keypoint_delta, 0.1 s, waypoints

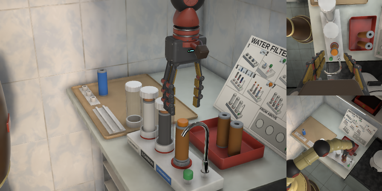R 98 445 906, -1 100 1, 91 0 41, 68. Base. Camera 1471, -1 42 91, 100 1 0

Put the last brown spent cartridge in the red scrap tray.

R500512501498501496506500501 B500500500
